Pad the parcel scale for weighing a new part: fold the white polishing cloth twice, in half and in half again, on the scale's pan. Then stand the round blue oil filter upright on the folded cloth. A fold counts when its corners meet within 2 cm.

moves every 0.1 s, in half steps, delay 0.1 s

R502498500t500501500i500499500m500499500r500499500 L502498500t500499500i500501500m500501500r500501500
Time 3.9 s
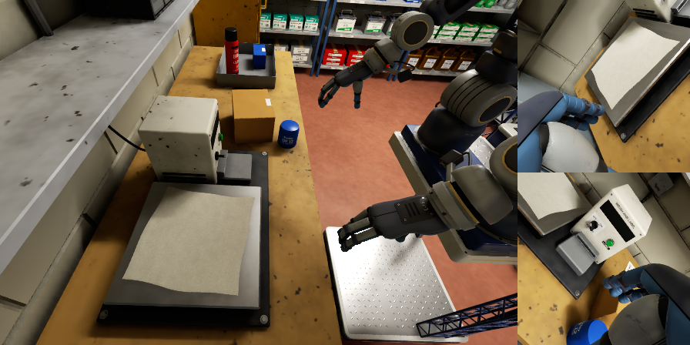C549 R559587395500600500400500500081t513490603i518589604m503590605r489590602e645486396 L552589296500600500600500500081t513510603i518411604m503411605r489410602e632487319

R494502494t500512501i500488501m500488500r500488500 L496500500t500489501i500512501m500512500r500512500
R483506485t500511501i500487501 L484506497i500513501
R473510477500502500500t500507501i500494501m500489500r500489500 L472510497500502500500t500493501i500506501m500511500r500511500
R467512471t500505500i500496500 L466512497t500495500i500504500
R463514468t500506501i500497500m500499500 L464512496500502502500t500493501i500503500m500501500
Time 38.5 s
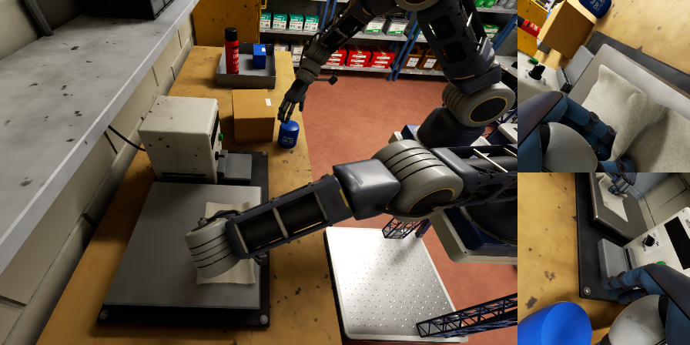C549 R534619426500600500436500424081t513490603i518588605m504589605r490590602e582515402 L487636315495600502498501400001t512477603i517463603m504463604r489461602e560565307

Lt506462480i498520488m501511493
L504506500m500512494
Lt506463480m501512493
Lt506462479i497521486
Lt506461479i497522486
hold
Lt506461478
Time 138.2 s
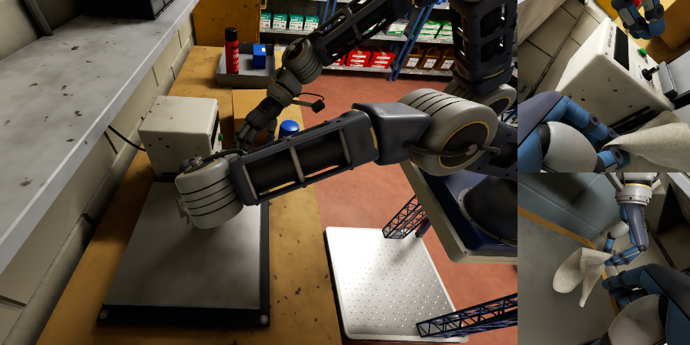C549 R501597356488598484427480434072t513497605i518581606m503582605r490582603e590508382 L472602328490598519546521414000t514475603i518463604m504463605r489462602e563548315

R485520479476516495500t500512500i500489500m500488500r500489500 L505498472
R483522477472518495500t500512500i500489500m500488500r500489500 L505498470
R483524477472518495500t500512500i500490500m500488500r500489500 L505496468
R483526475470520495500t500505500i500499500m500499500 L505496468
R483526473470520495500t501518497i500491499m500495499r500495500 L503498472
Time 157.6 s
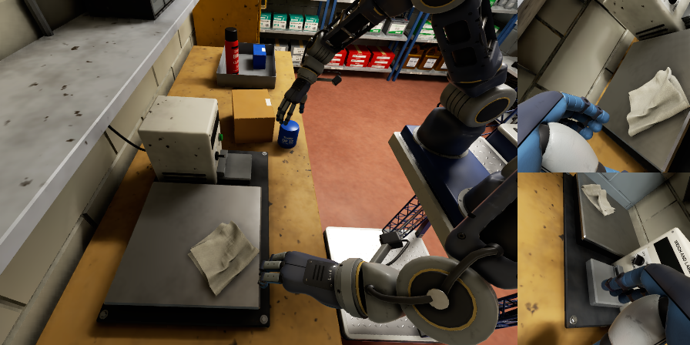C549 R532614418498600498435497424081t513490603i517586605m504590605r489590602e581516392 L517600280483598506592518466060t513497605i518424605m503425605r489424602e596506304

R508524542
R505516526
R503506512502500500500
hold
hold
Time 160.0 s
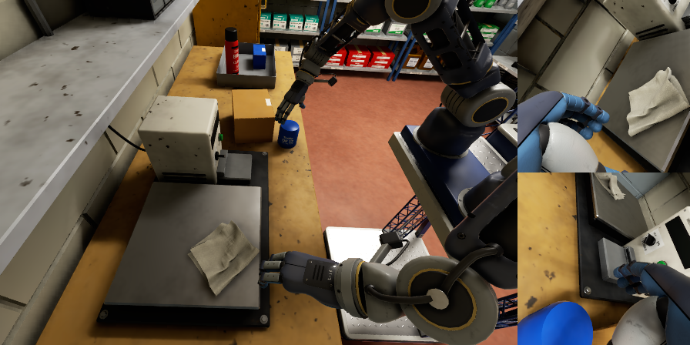C549 R533621426499600500435500424081t513478597i517604595m503600599r489601596e577521396 L517600280483598506592518466060t513497605i518424605m503425605r489424602e596506304

R504540502t500503502i500495504
R504542504t500499500i501500500m500499500
R504542504500500498500t500502500i500495502m500496501
R502542504t500496497i500498501m500499500
R502534504t500503501i500498501
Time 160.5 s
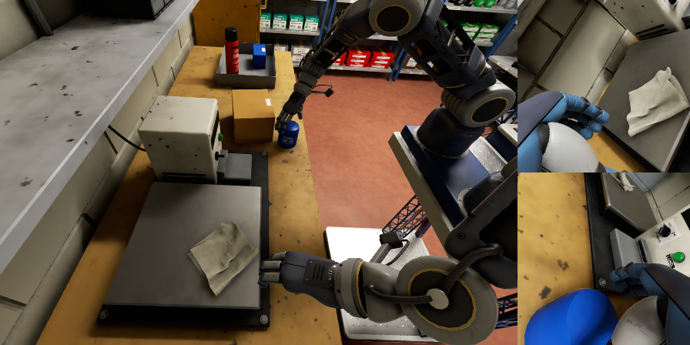C549 R534633427500600500435500424081t513481598i518598598m503597600r489599597e572528398 L517600280483598506592518466060t513497605i518424605m503425605r489424602e596506304

R504522502t500515505i500493503m500496501
R502512502t500501501i500500501m500501500
Rt500504502i500498501m500499501
Rt500492497i500504499m500503500
Rt500500501i500496503m500496503r500494503
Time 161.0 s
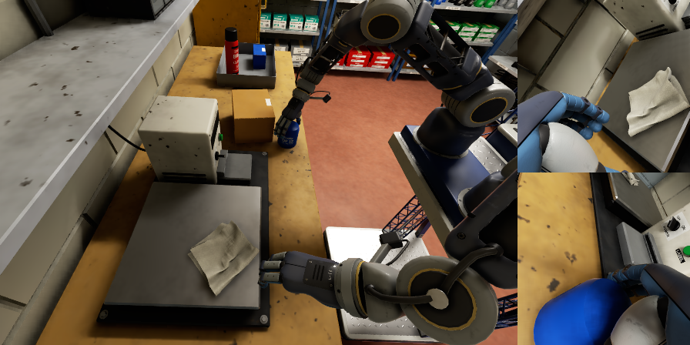C549 R534637427500600500435500424081t513485600i518596600m503597601r489599597e570531399 L517600280483598506592518466060t513497605i518424605m503425605r489424602e596506304

Rt500501501i500497502
Ri500493504m500495503r500494503
Rt500505503i500492504m500495503r500495503
Rt500505503i500497502m500495502r500496502
R504498500t500506502i500499500m500494501r500496502
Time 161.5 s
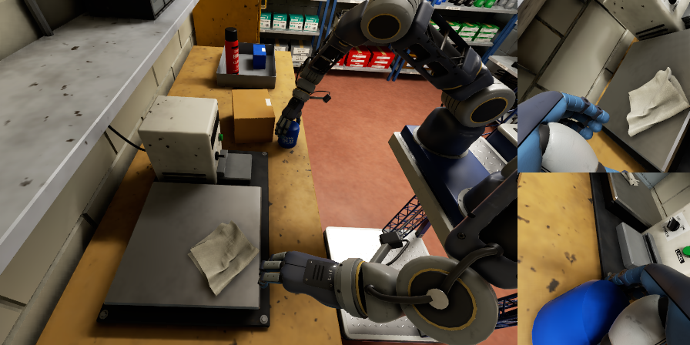C549 R534637427500600500435500424081t513487602i518590604m504591605r489591602e570531399 L517600280483598506592518466060t513497605i518424605m503425605r489424602e596506304

Rt500501500i500501499m500494500r500495501
Rm500495500r500494500
Rm500495500
Rm500495500r500496500
Rm500495500r500495500
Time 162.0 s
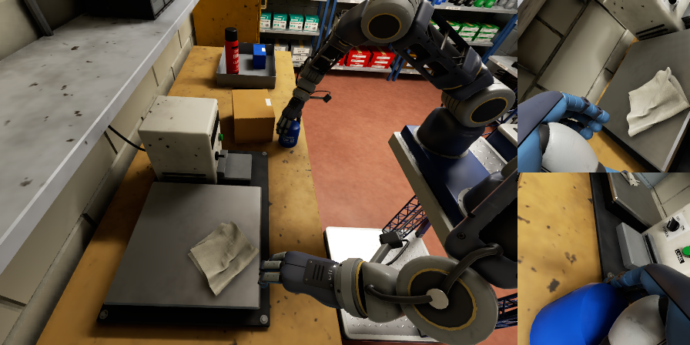C549 R534637427500600500435500424081t513487602i517589604m504582605r489584602e570531399 L517600280483598506592518466060t513497605i518424605m503425605r489424602e596506304

Rm500495500r500495500
Rm500495500r500495500
Rm500495500r500495500
Rm500495500r500495500
Rt500508502i500495501m500498500r500499500
Rt500526504i500486503m500494499r500501500
Rt501543502i500477504m500488499
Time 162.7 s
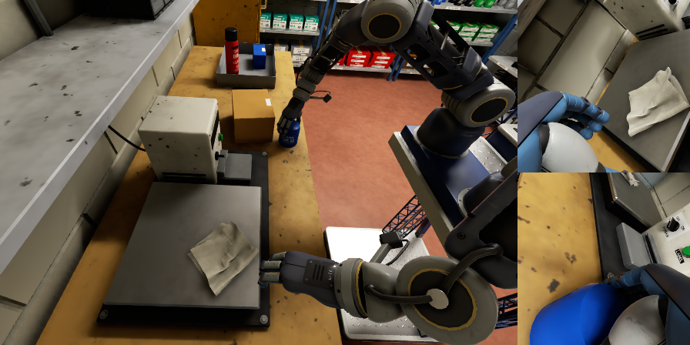C549 R534636427500600500435500424079t513490603i517586605m504577605r490576602e571531399 L517600280483598506592518466060t513497605i518424605m503425605r489424602e596506304

Rt502546499i500475503m500486498
Rt502543499m500486498
Rm500485498
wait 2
R502490498
R502476498
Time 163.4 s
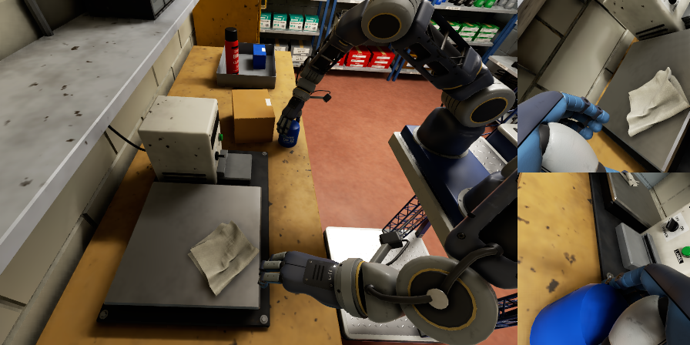C549 R534636427500600500435500424073t512495603i518585606m504576605r490577602e571530399 L517600280484598506592518466060t513497605i518424605m503425605r489424602e596506304

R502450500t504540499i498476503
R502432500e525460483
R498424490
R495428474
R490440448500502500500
